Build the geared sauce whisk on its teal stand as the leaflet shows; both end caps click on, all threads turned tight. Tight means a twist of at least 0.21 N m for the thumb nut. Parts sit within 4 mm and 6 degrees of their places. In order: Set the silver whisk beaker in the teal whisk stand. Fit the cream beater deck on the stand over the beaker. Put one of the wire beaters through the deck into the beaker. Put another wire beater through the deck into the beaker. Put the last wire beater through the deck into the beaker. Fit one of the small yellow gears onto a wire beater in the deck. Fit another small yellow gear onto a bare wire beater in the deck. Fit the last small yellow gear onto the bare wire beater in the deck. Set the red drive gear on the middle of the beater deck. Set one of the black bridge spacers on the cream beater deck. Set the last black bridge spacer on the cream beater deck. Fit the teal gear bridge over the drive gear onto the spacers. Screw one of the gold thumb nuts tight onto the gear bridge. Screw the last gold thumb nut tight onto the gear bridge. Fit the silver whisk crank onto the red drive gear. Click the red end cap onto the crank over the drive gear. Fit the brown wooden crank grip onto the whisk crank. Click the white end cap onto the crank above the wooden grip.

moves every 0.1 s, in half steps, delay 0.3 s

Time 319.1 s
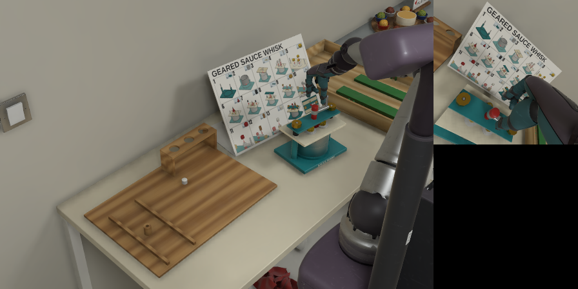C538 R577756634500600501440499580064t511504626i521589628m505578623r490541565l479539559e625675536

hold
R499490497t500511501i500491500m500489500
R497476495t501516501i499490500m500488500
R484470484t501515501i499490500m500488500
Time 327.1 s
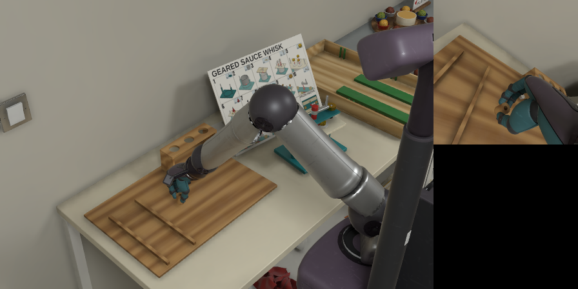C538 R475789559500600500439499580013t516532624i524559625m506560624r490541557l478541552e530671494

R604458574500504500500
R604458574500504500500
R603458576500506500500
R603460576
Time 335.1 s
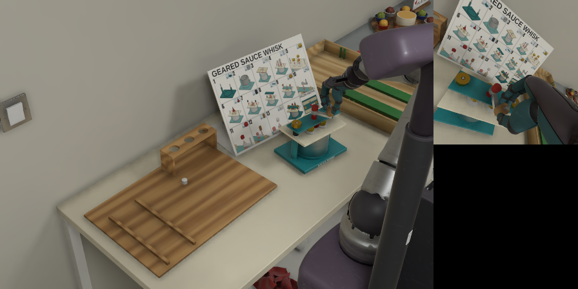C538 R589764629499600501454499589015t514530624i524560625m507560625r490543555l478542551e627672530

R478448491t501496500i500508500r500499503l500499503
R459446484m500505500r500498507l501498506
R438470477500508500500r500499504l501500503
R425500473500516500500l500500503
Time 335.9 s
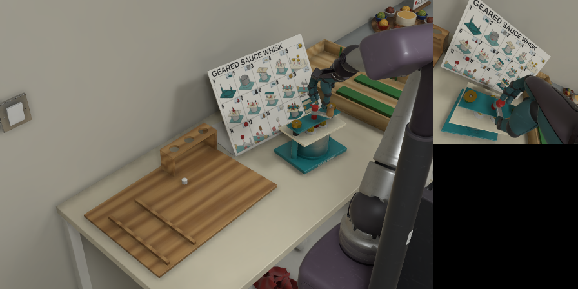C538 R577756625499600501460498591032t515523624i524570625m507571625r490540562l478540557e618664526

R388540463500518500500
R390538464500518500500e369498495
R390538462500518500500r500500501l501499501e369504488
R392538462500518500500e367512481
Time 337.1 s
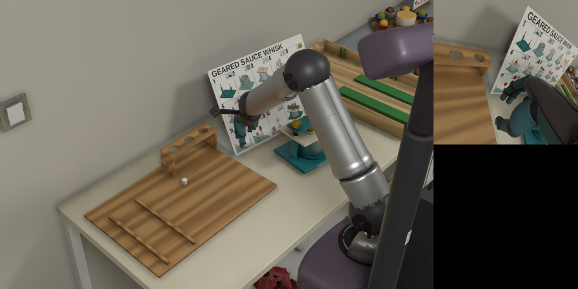C538 R515779607500600500495500600032t515523624i524570625m506571625r490540566l479539560e550666521

R389542461500518500500e425564479
R390542464500518500500e432568484
R401540467500518500500e439566486
R415536470500516500500e448564491
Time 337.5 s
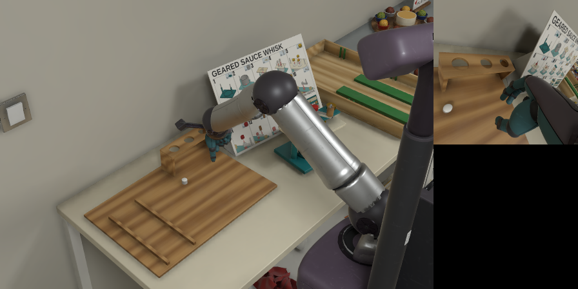C538 R494787600500600500506500600032t515523624i524570625m506571625r490540566l479539560e533676516

R442536479
R468536487
R491526497499502502500
R498514499
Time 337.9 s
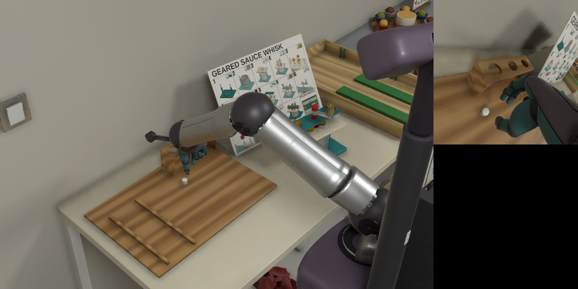C538 R476794594500600500517500599032t515523624i524570625m506571625r490540566l479539560e521688513

hold
hold
hold
hold
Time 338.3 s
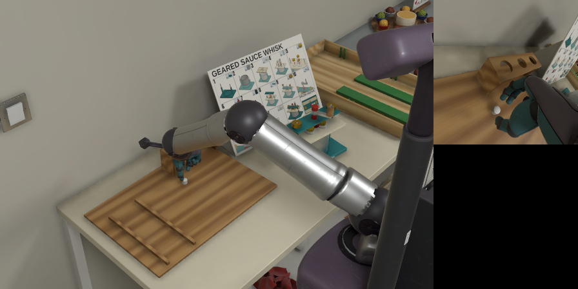C538 R473799593500600500518500598032t515523624i524570625m506571625r490540566l479539560e518693513

R504498501
R506498502
R507498504
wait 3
R502514501
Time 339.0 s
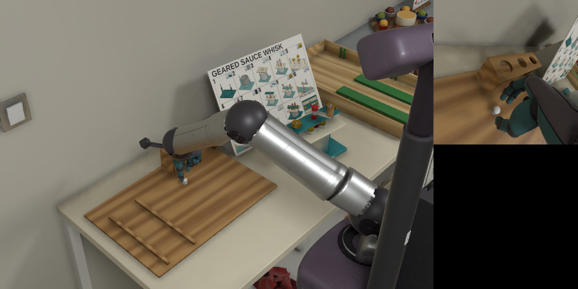C538 R473799594500600500518500598032t515523624i524570625m506571625r490540566l479539560e518693513

R499528502501500498500t500504500i500498500m500498500r500500499l500500499
R499540502t500499500i499500500m501500500r499500500l500500499
R501538503t500505500i500498500m500498500r500500499
R502524501t500499500i500500501m500499500r500500501l500500501
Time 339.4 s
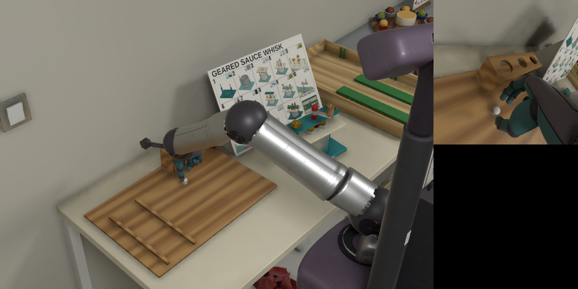C538 R473800594500600500518500598032t515523624i524570625m506571625r490540566l479539560e518693513

Ri501500500
hold
hold
Rr500500499
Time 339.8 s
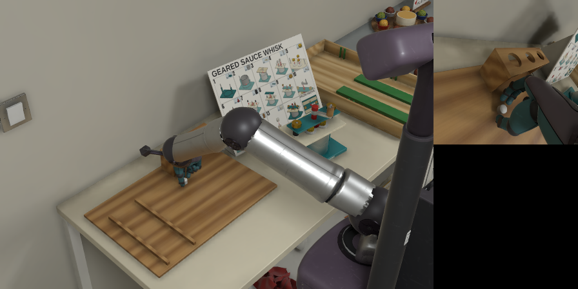C538 R473807594501600500518500598028t515526624i524569626m506569625r490540566l479539560e515699514

Rt500504500i499495500m500496500
hold
Rt500504500i500495500m500495500
Rt500504500i500495500m500495500
Ri500495500m500495500
Rt500503500i500495500m500495500
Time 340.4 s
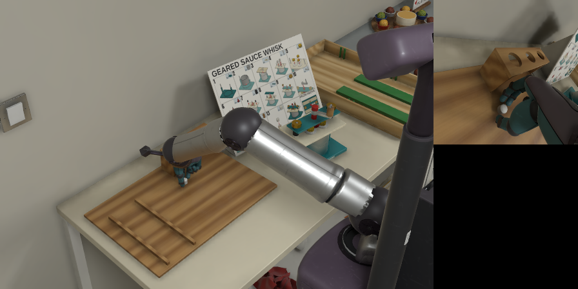C538 R473807594501600500518500598022t515528624i524565625m506565625r490540566l479539560e515699514

Rt500503500i500495500m500495500
Rt500504500i500495500m500495500
Rt500499500i500494500m500501500
Rt500504499i499498499m500498499l500500499
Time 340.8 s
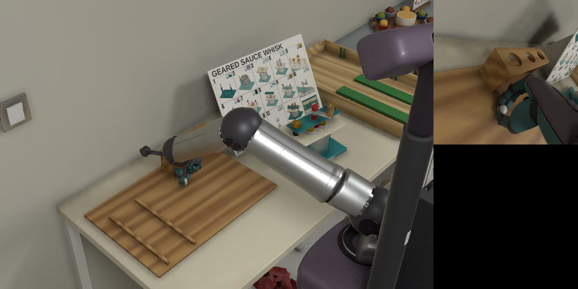C538 R473807594501600500518500598014t515531624i524560625m506560625r490540566l479539560e515699514

Rt501509497i499498498m500496498r500501498l500500498
Rt501511497r500500497l501500497
R504496501t501508498m500497499r500500497
R504484501t501508498i499496499m500496498r500500497l501501497
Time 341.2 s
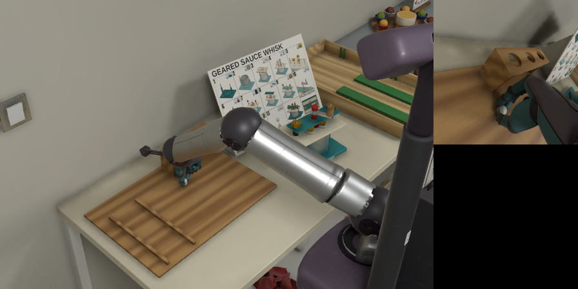C538 R473806594501600500518500598012t515530625i524556626m506559626r490540566l479539560e515699514

R508468501r500500497
R531456508r500500497l500500498
R560450518r500500497l500500498
R587450529t500508498l500500498
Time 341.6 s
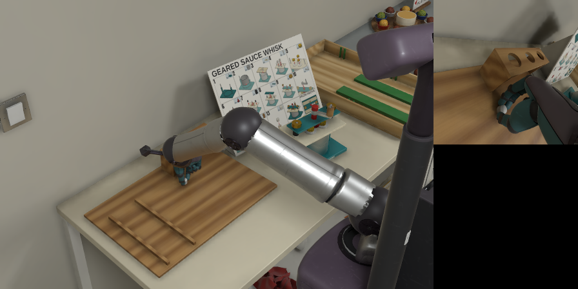C538 R473805594501600500518500598011t515532624i524557625m506558625r490540562l479540556e516697514

R603450532r500501497l500501498
R609450534500502500500
R611448534
R609450534r499501499l500501499
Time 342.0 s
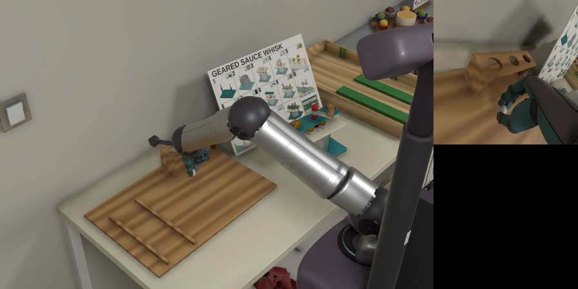C538 R482798597500600500518500598011t515532624i524557625m507558625r490540559l479540554e520690514

R611450534
R611450533e567448520
R611448534r500502499l500501499
R609448534500502500500
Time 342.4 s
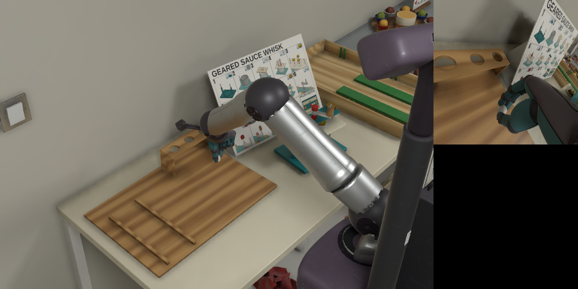C538 R502788603500600500519500598011t515532624i524557625m507558625r490541557l478541552e530679516

R609450534
R610450532
R611450533
R611450534
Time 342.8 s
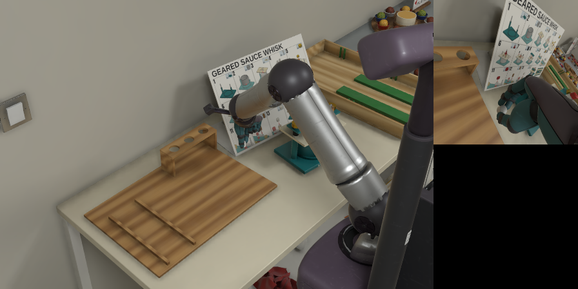C538 R522779609500600500520500598011t515532624i524557625m507558625r490543556l478542551e543669519

R611450534
R609450534500502500500
R609448534
R609448534
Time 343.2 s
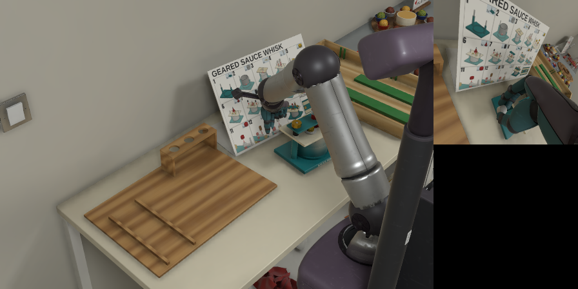C538 R545769616500600500520500598011t515532624i524557625m507558625r490543556l478542551e560661521

R610448532
R610450532
R606450531500502500500
R596456528
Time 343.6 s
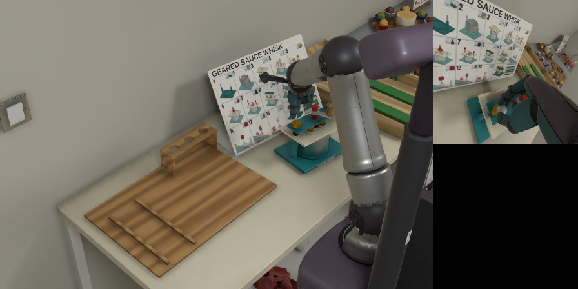C538 R562761621500600500521500598011t515532624i524557625m507558625r490543556l478542551e570658522

R580466524
R556488516
R531510508
R512516502
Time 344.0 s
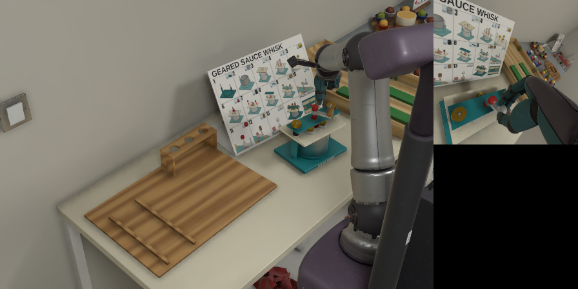C538 R582752627500600500522500598011t515532624i524557625m507558625r490543556l478542551e582657522

R504510499
hold
hold
hold
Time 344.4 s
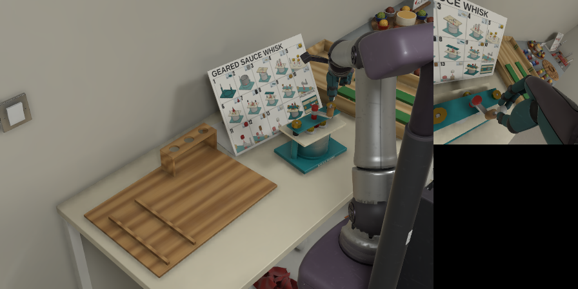C538 R589752629500600500522500598011t515532624i524557625m507558625r490543556l478542551e586657524

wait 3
R499498496
hold
R499498496
hold
hold
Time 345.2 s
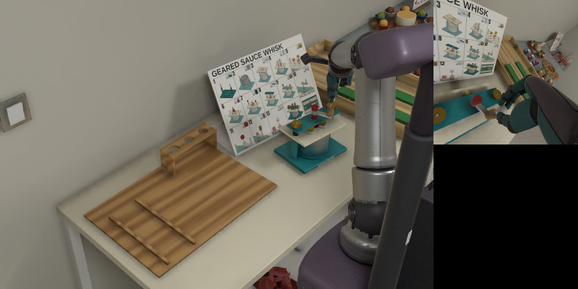C538 R589753629500600500522500598011t515532624i524557625m507558625r490543556l478542551e586658524

hold
R501504496
R501508496
R501510496
R501510498501500498500
R501510498
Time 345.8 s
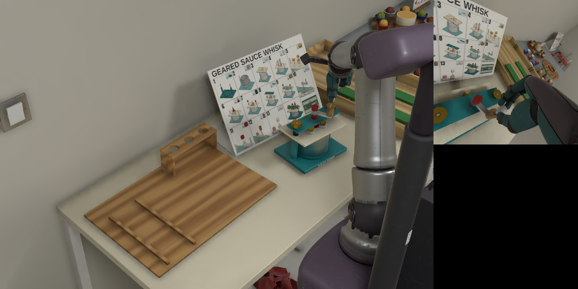C538 R589753629500600500522500598011t515532624i524557625m507558625r490543556l478542551e585657524

R501510498
R503510497
R503510497
R501510498
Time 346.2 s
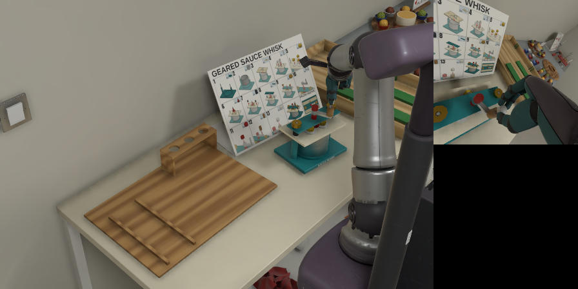C538 R589755629501600500522500598011t515532624i524557625m507558625r490543556l478542551e585658525

R501508498
R501510498
R501508498
R501506498
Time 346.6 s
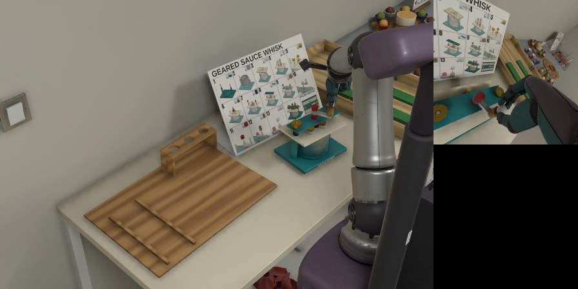C538 R589757629501600500522500598011t515532624i524557625m507558625r490543556l478542551e584659526

hold
hold
Rt500506499i500498499m500497499
R501498496t500502500i500499500m500499500
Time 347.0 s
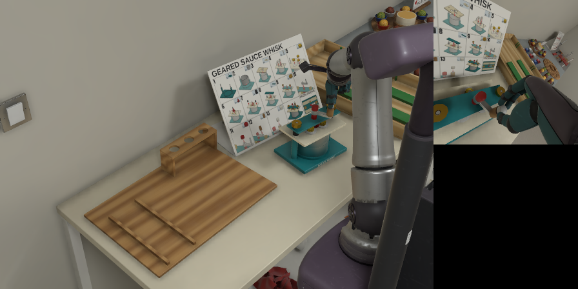C538 R589759629501600500522500598011t515532624i524557625m507558625r490543556l478542551e584659527

Rt500499500i500501500m500501500
R501496498t500497500i500503500m500503500
R501492498503504505500t500495500i500505500m500505500
R503484499503510511500t500484500i500519500m500519500r500498504l501498503
